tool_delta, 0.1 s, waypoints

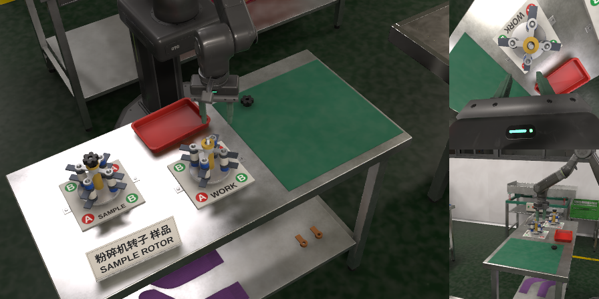R -50 947 987, 0 100 0, -100 0 7, 52. Base. Camera 1802, -2 73 68, 100 3 0

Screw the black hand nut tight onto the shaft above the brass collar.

R400468531499500522500 B500500500
